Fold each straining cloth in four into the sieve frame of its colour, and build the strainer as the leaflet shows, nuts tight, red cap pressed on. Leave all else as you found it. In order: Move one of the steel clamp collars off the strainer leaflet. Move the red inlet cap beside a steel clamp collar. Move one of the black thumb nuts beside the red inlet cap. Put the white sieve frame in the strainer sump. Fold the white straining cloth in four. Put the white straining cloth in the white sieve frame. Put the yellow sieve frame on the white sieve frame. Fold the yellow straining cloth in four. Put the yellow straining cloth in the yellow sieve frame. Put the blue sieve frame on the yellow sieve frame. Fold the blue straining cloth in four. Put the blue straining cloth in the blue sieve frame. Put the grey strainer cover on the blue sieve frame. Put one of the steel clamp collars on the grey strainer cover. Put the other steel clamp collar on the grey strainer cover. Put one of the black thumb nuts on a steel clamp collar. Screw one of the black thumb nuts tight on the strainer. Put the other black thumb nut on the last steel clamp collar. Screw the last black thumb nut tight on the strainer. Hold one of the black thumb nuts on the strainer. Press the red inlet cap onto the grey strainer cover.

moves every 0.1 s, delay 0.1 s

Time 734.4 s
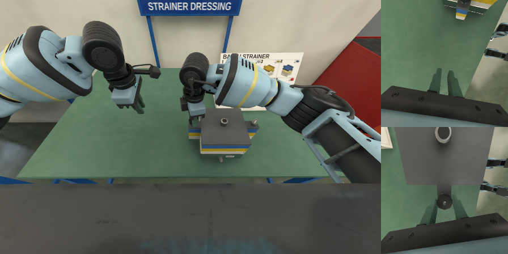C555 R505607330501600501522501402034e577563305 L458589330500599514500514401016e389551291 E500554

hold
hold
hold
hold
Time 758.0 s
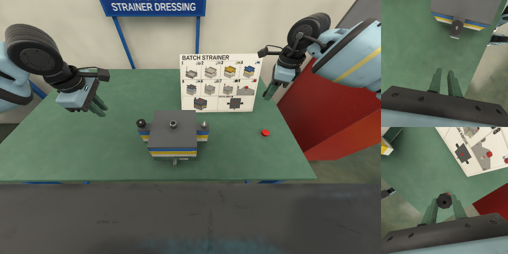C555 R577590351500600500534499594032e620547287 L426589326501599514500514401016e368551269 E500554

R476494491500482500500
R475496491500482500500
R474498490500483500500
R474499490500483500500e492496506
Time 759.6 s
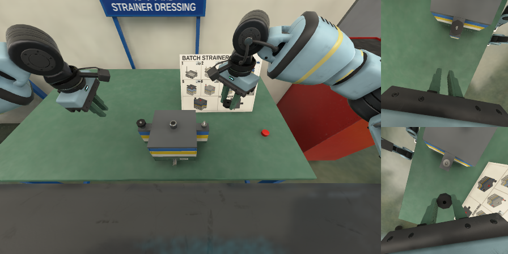C555 R534587334500600500437500577032e602546299 L426589326501599514500514401016e368551269 E500554

R474501490500483500500
R473503490500484500500
R474508491500485500500
R477511492500488500500
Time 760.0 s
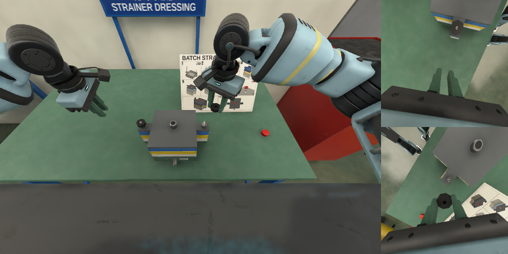C555 R521588329500600500417500556032e593547303 L426589326501599514500514401016e369551269 E500554

R483510494500492500500
R489506497500495501500
R494503499
R498501500500499500500
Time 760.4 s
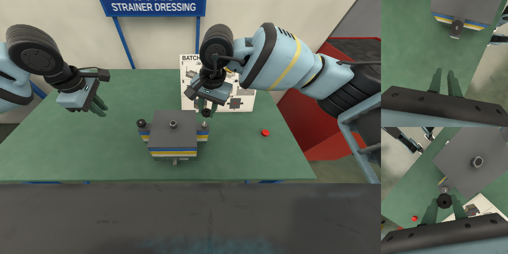C555 R516592328500600500413499549032e589548304 L426589326501599514500514401016e369551269 E500554

hold
hold
hold
hold
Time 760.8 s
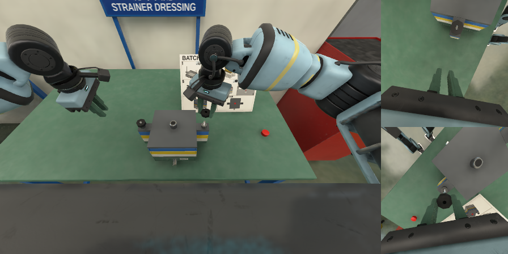C555 R516592328500600500413500549032e588548305 L426589326501599514500514401016e368551269 E500554

hold
hold
hold
hold
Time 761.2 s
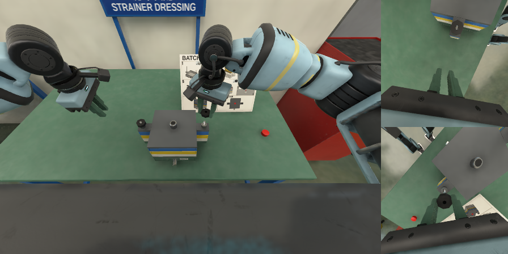C555 R516592328500600500413500549032e588548305 L426589326501599514500514401016e368551269 E500554

hold
hold
hold
hold
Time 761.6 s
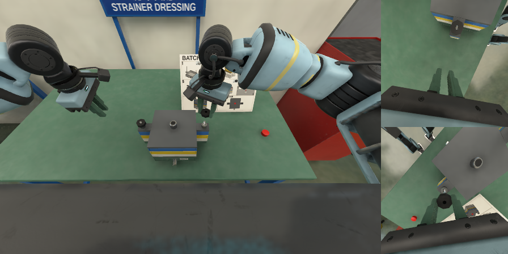C555 R516592328500600500413500549032e588548305 L426589326501599514500514401016e368551269 E500554

hold
hold
hold
hold
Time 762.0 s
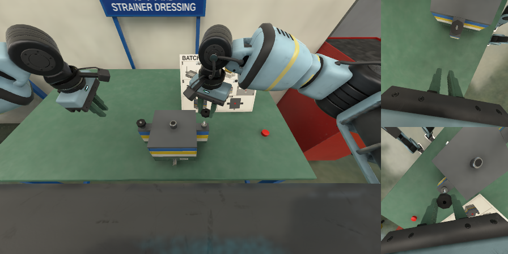C555 R516592328500600500413500549032e588548305 L426589326501599514500514401016e368551269 E500554

hold
hold
hold
hold
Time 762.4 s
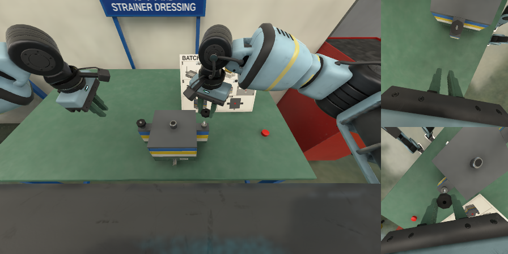C555 R516592328500600500413500549032e588548305 L426589326501599514500514401016e368551269 E500554

hold
hold
hold
R500501500
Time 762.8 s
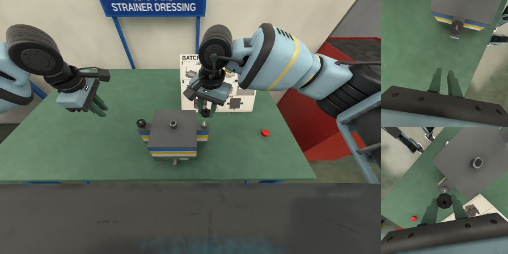C555 R516592328500600500413500549032e588548305 L426589326501599514500514401016e368551269 E500554

R500503500
R500504499
R500504500
R501504500
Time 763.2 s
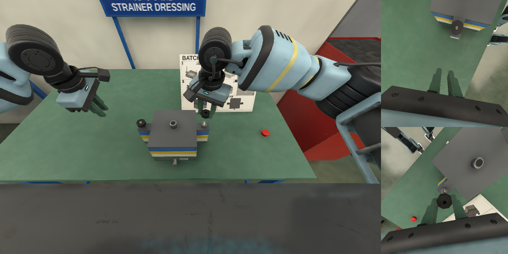C555 R516593327500600500413500549032e589549304 L426589326501599514500514401016e368551269 E500554

R501505500
R500505500
R500505499
R500504499
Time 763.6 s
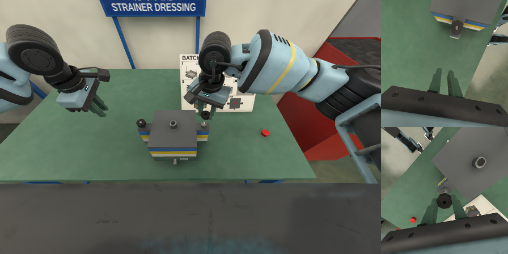C555 R516595327500600500413500549032e589550304 L426589326501599514500514401016e368551269 E500554

R500504500
R500504500
R500505500
R500504500
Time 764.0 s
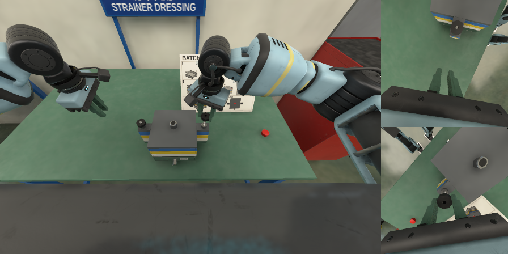C555 R516597327500600500413500549032e589551304 L426589326501599514500514401016e368551269 E500554

R500504500
R500504500
R500505500
R500504500
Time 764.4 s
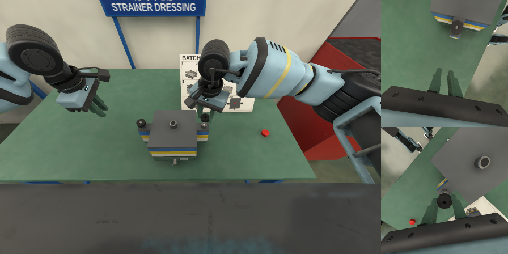C555 R516599327500600500413500549032e589552304 L426589326501599514500514401016e368551269 E500554

R500504500
R500504500
R500505500
R500505500
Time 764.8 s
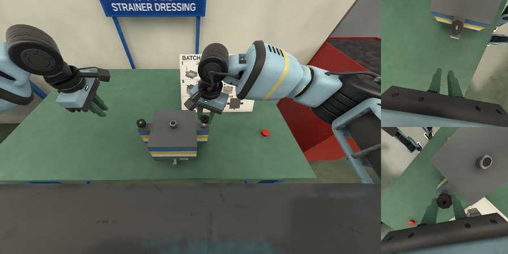C555 R516601327500600500413500549032e589553304 L426589326501599514500514401016e368551269 E500554

R500504500
R500504500
R500504500
R500504500
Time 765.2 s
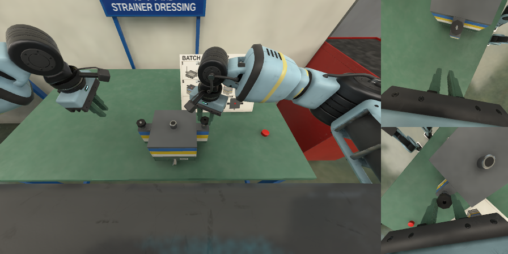C555 R516603327500600500413500549032e589554304 L426589326501599514500514401016e368551269 E500554

R500504500
R500505500
R500505500
R500505500
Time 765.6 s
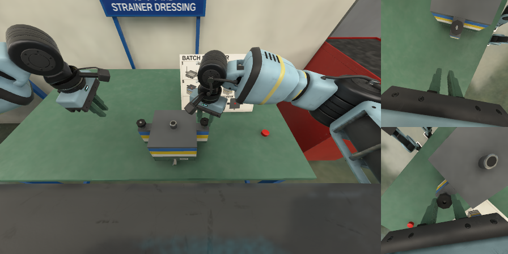C555 R516604327500600500413500549032e589555304 L426589326501599514500514401016e368551269 E500554

R500504500
R500500500
hold
hold
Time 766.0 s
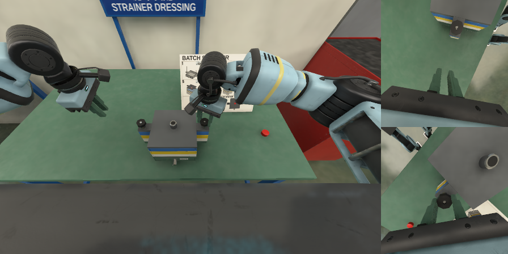C555 R516605327500600500413500549032e589555304 L426589326501599514500514401016e368551269 E500554

hold
hold
hold
hold
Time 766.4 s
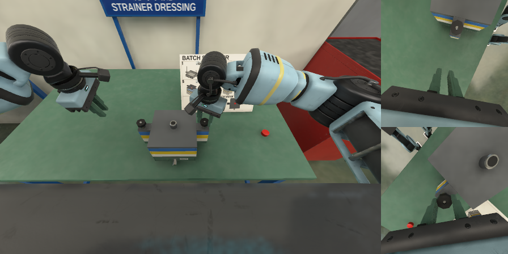C555 R516605327500600500413500549032e589555304 L426589326501599514500514401016e368551269 E500554

hold
hold
hold
hold
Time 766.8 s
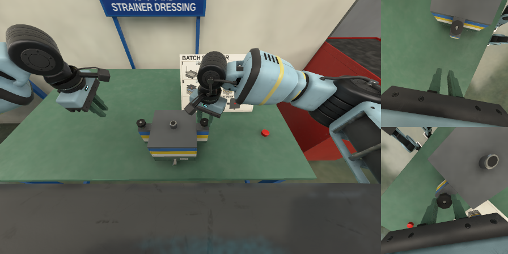C555 R516605327500600500413500549032e589555304 L426589326501599514500514401016e368551269 E500554

hold
hold
hold
R500500500500502500500
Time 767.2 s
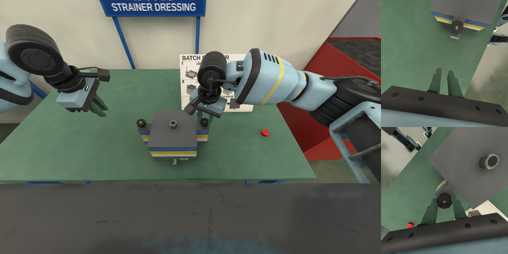C555 R516605327500600500413500549032e589555304 L426589326501599514500514401016e368551269 E500554

R500500500500515500500
R500501500500530500500
R500501500500538500500
R500502500500539500500
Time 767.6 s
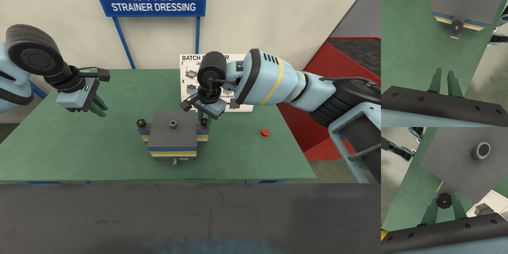C555 R516605327500600500431500572032e589556304 L426589326501599514500514401016e368551269 E500554

R500502500500539500500
R500501500500539500500
R500501500500539500500
R500501500500539500500
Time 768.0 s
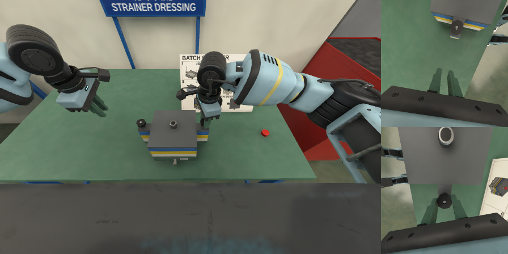C555 R516605327500600500490500600032e589557304 L426589326501599514500514401016e368551269 E500554

R500501500500539500500
R500501500500539500500
R500501500500539500500
R500501500500539501500
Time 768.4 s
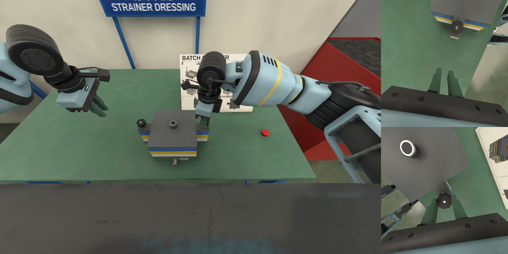C555 R516605327501600500547500588032e588559304 L426589326501599514500514401016e368551269 E500554

R500500500500539501500
R500501500500540500500
R500501500500540500500
R500501500500539500500
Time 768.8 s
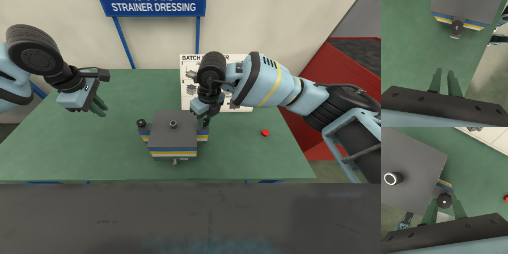C555 R516605327500600500585500553032e588560304 L426589326501599514500514401016e368551269 E500554

R500501500500539500500
R500501500500539501500
R500500500500539500500
R500501500500539500500
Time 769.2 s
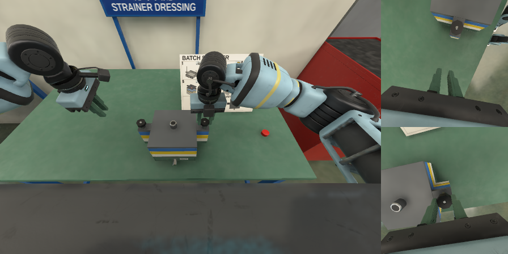C555 R516605327501600500599499490032e588562303 L426589326501599514500514401016e368551269 E500554

R500501500500539501500
R500501500500539500500
R500501500500539500500
R500500500500539501500
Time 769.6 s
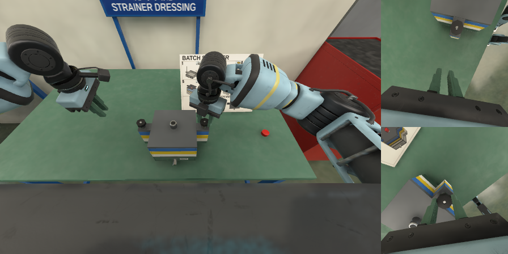C555 R516605327500600500577500436032e587565303 L426589326501599514500514401016e368551269 E500554

R500501500500539500500
R500501500500539500500
R500501500500531501500
R500500500500515500500
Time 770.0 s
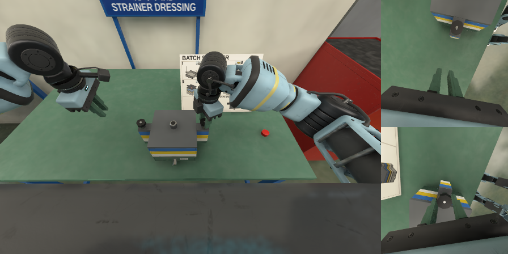C555 R516605327500600499533499406032e587567303 L426589326501599514500514401016e368551269 E500554

hold
hold
hold
hold
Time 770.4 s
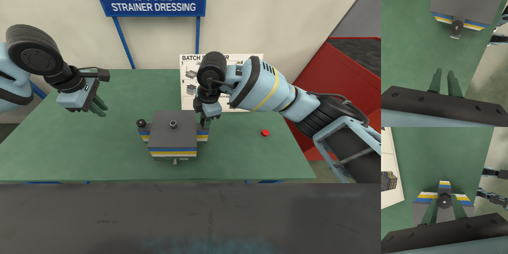C555 R516605327500600499530499405032e587567302 L426589326501599514500514401016e368551269 E500554

hold
hold
hold
hold
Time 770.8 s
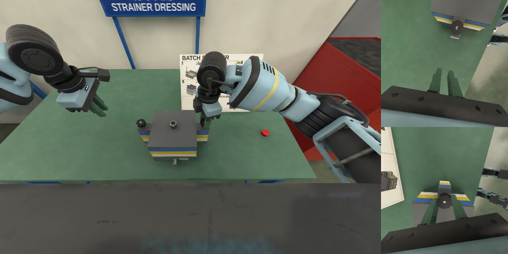C555 R516605327500600499530499405032e587567302 L426589326501599514500514401016e368551269 E500554

hold
hold
hold
hold
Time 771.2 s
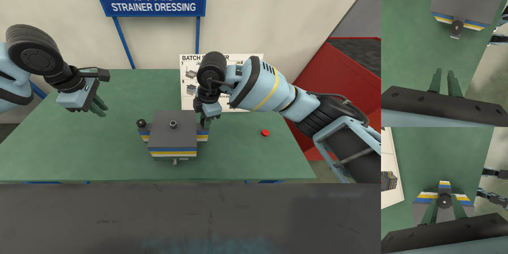C555 R516605327500600499530499405032e587567302 L426589326501599514500514401016e368551269 E500554

hold
R500500500500500500518
hold
hold
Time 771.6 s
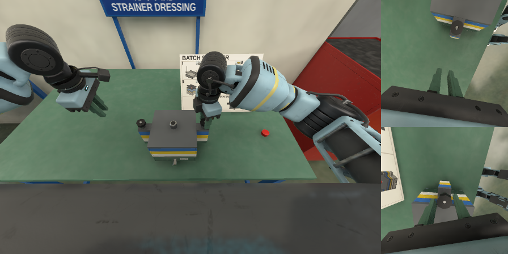C555 R516605327500600499530499405050e587567303 L426589326501599514500514401016e368551269 E500554

hold
hold
R500500500500495500500
R500500500500477500500
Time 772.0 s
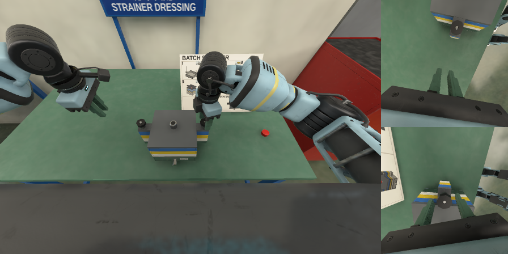C555 R516605327500600499533499405050e587567303 L426589326501599514500514401016e368551269 E500554

R500500500500460500500
R500500500500452500500
R500500500500450500500
R500500500500450500500
